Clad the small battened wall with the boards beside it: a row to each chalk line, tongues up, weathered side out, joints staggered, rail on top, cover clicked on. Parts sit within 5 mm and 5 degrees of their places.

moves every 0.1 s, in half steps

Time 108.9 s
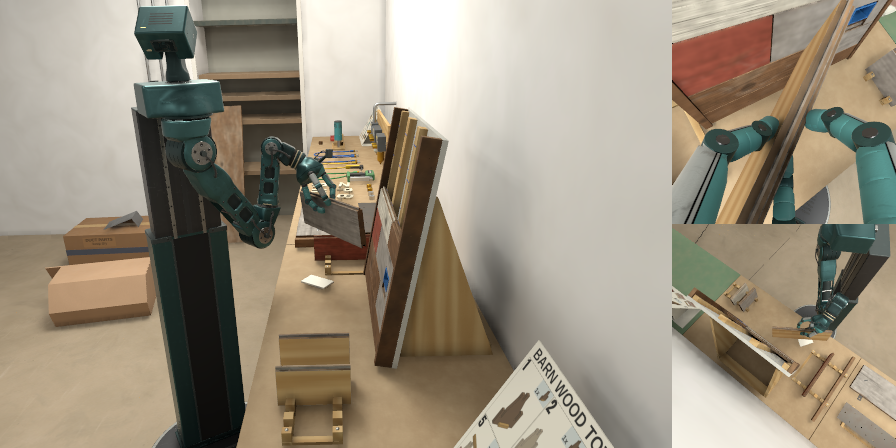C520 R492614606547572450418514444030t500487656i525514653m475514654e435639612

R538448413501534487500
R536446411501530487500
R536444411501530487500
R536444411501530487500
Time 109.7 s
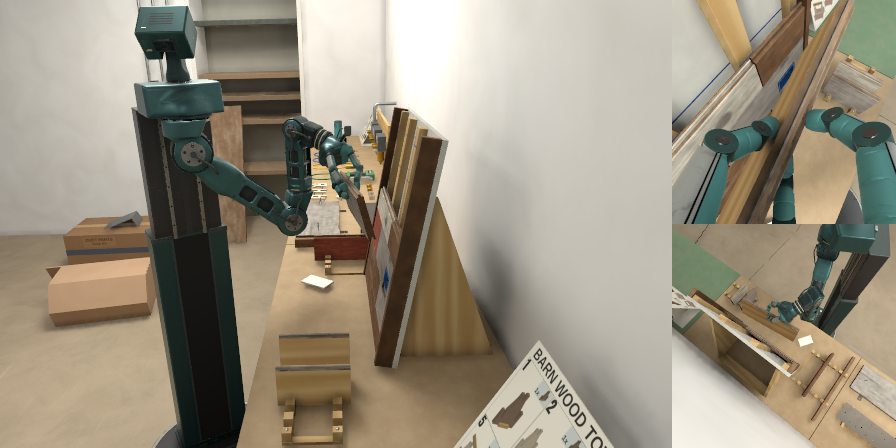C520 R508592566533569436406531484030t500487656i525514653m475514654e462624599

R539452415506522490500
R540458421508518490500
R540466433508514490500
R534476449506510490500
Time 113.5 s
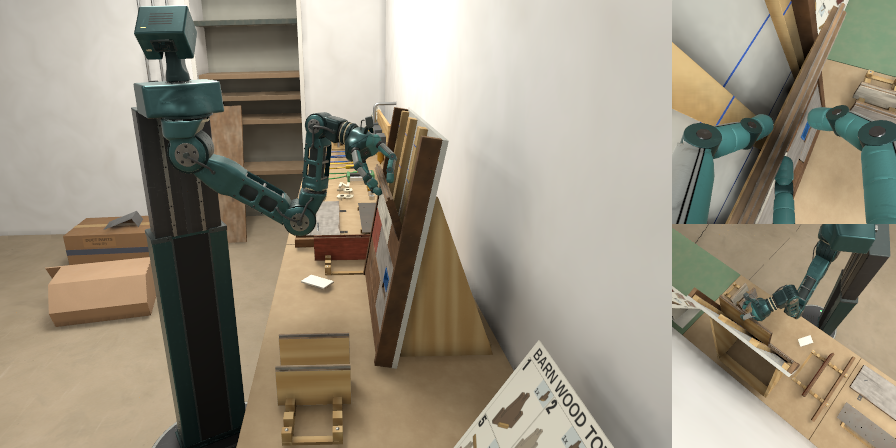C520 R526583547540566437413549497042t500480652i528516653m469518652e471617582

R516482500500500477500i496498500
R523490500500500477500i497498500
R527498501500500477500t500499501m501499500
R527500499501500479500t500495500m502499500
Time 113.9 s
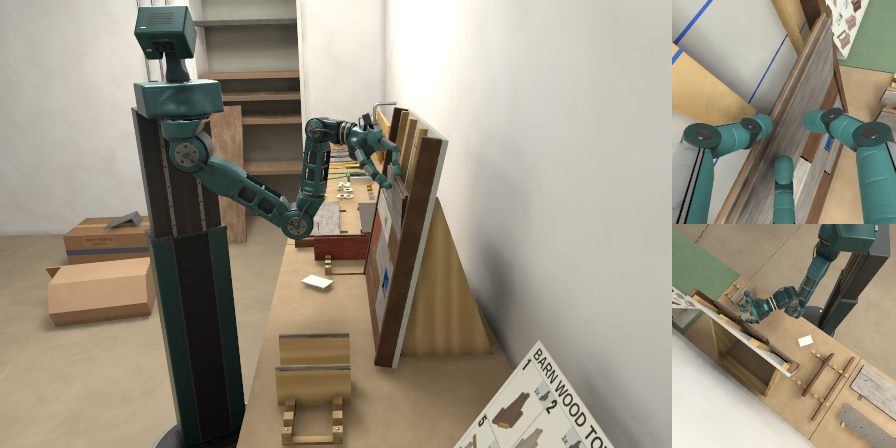C520 R531580547551559437423563497038t500480653i524514653m471517652e469620581

R516500500500500485500t500494500m503498500
Rm503498500
Rm504498500
Ri499500500
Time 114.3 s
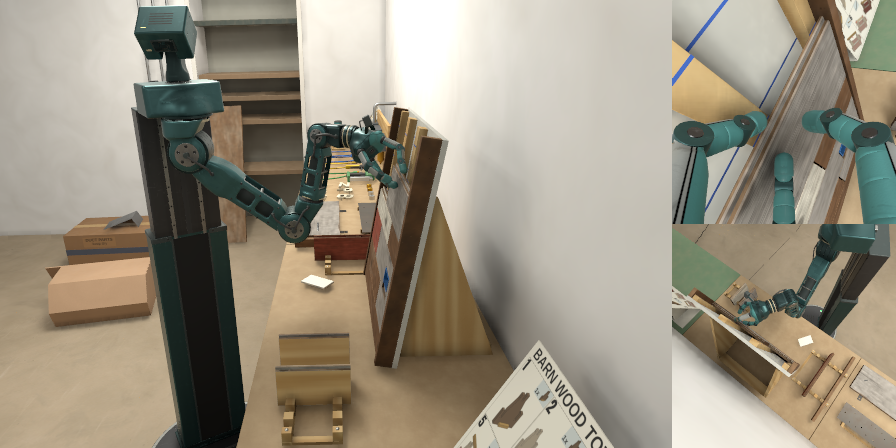C520 R533580547555556437427568497039t500474653i523514653m474515652e467622581

R496498499m503498500
R473488499
R449482495
R436496480504500501500
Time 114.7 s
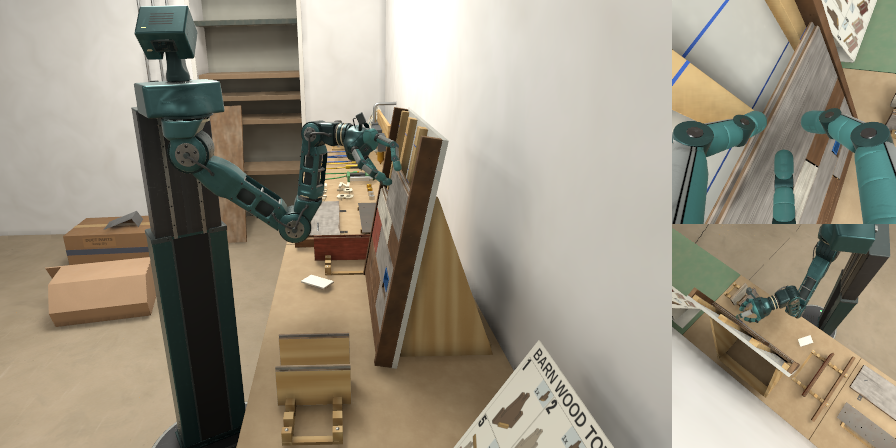C520 R528578547555555437427568497036t500474653i523513653m477513652e467622581

R435518460511500501500
R447544442515498500500
R461564432516498500500
R469574432518498499500
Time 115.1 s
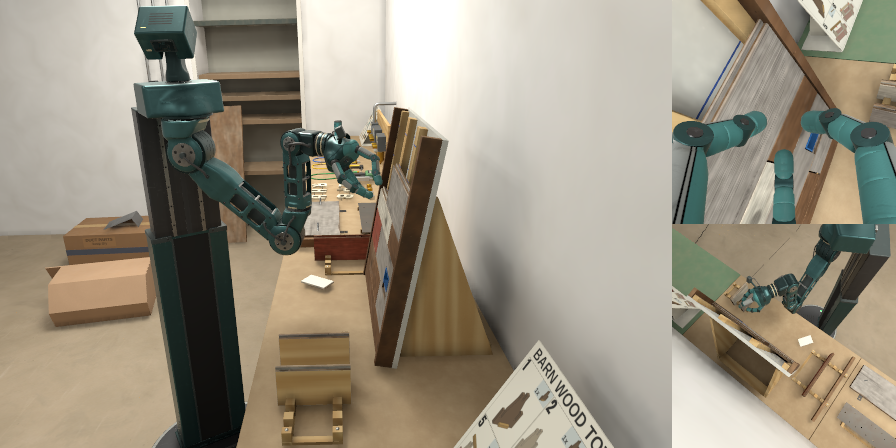C520 R516587536556561443427569502036t500474653i523513653m477513652e461629570

R470574436518498499500
R466574437519500501500
R464574437518500499500
R463574440520498499500
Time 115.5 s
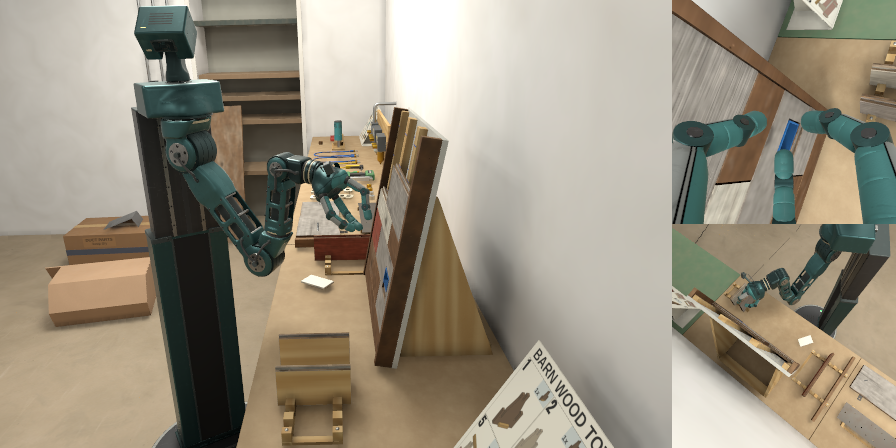C520 R509603522556568453428568512036t500474653i523513653m477513652e445639559

R461574440520498499500
R459574441522500496500
R458576443522502496500
R456576446524502496500
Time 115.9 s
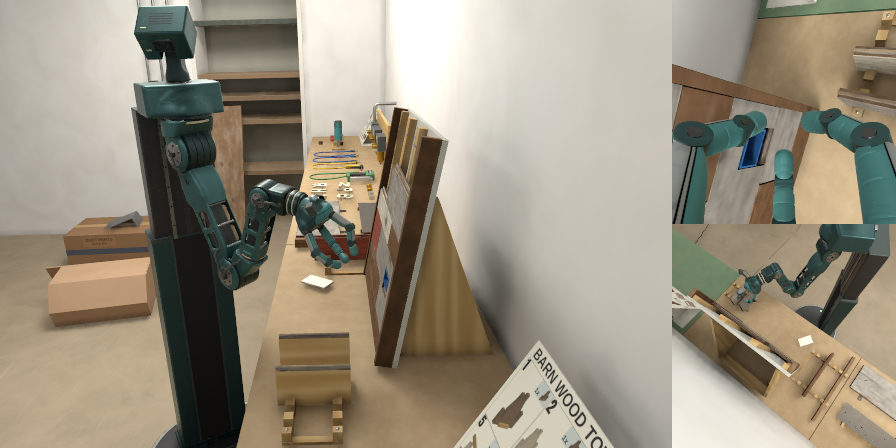C520 R500620509558574465429567522036t500474653i523513653m477513652e428646555

R457574448526502495500
R455576448526504495500
R455578448526504495500
R456576452525504493500
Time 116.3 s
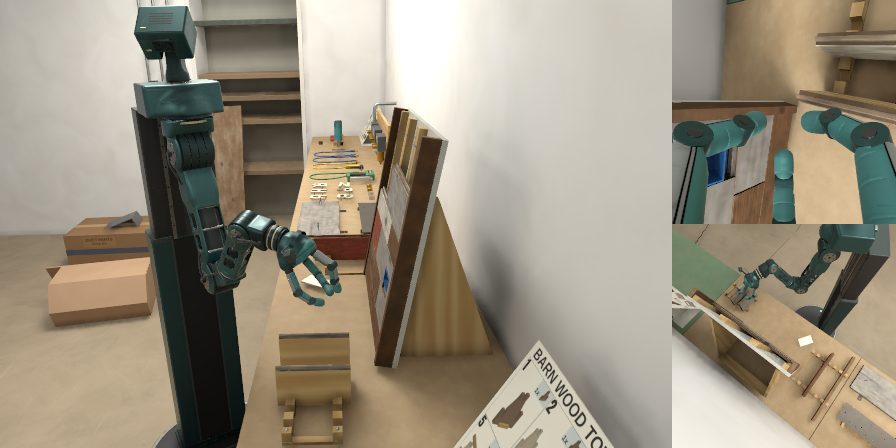C520 R490636498561577479432564537036t500474653i523513653m477513652e416649556

R458570460523504494500
R464560468519504495500
R473546476515504496500
R486528487
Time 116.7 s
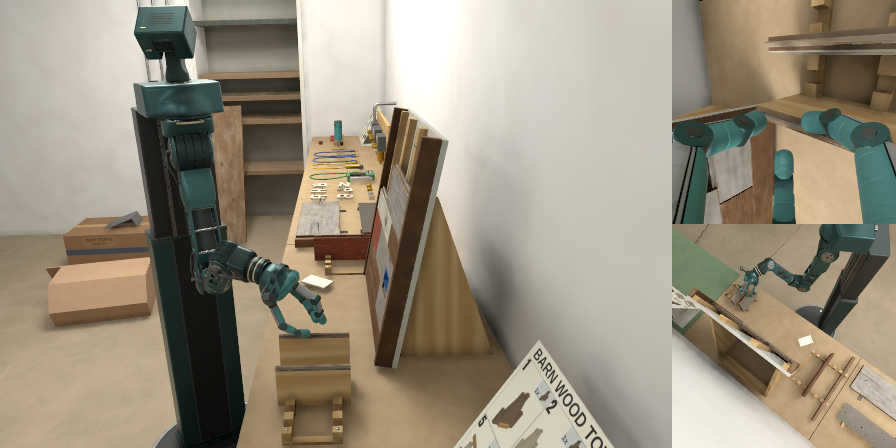C520 R483650491564576489437560548036t500474653i523513653m477513652e411650558

R497510497502502501500
R500500500
R500498500500500500500
hold
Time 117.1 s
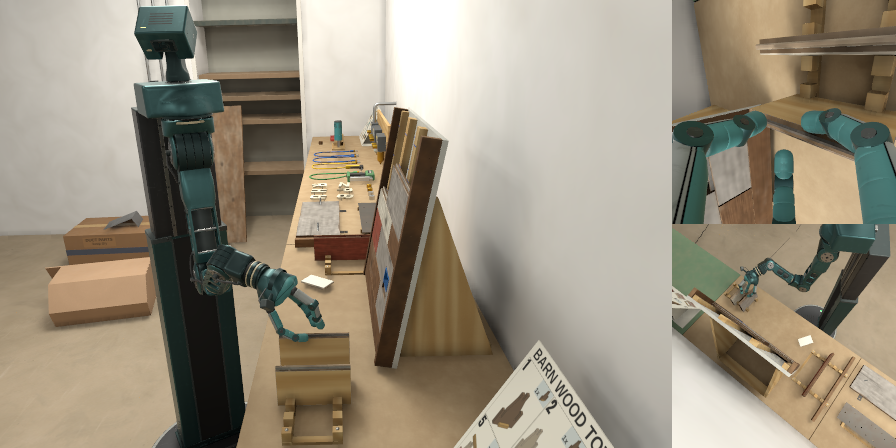C520 R482651491564576489437560550036t500474653i523513653m477513652e411650558

hold
R500518500
R501534502
R499540502
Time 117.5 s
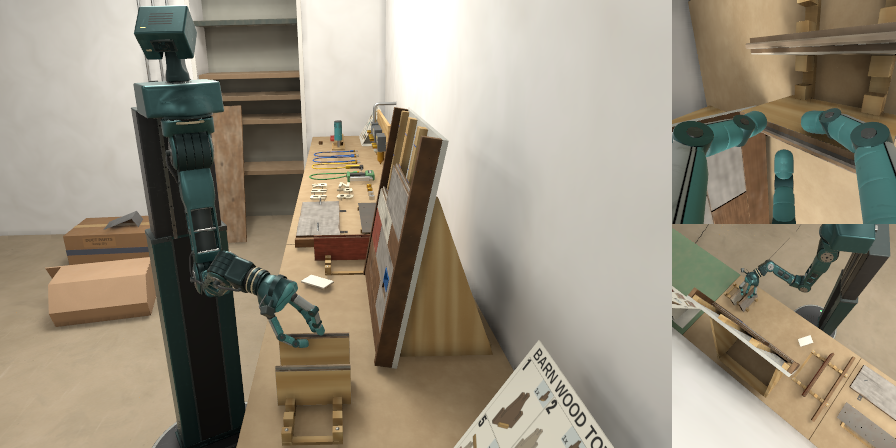C520 R482655491564576489437560550036t500474653i523513653m477513652e410651559

R498536501
R500530500
R501522502
R501514504
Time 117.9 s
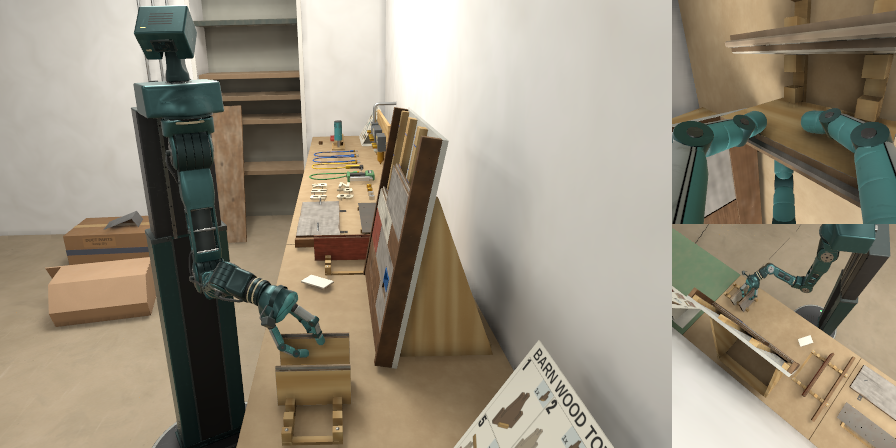C520 R482661491564576489437560550036t500474653i523513653m477513652e409651562

R499508504
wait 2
R500500500
hold
Rt500501500i499500500m509495500
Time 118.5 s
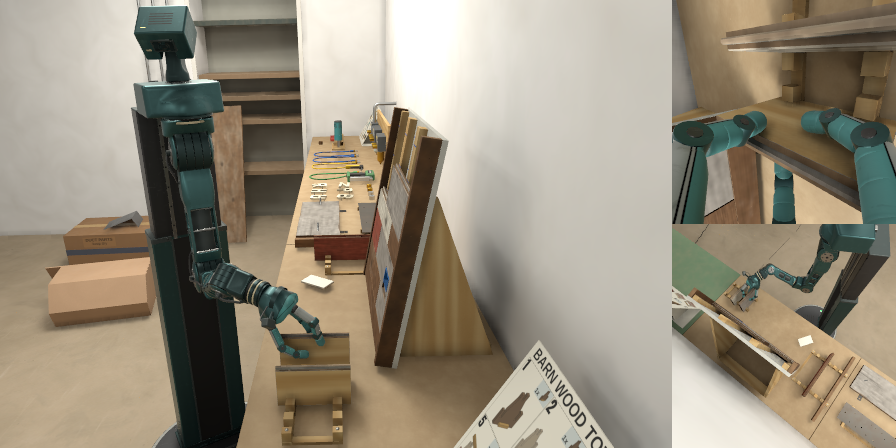C520 R482662492564576489437560550036t500474653i523513653m477513652e408651563

Rm514492500
Rm514492499
Rm515491497
Rt500502500m517490496
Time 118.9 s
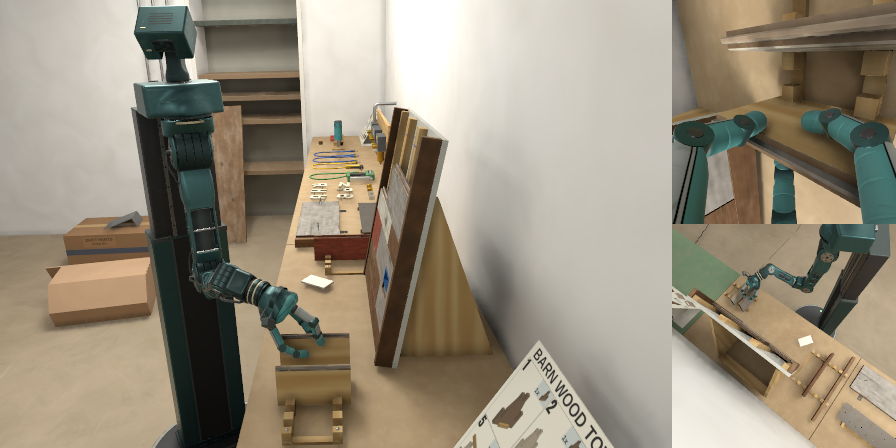C520 R482662492564576490437560550030t500473653i523513653m485509655e408651563

Rt500503499i498499499m518490495
Rt500504498i496498498m518489493
R501502498500500500500t500506497i495497497
Rt500507496i494496496
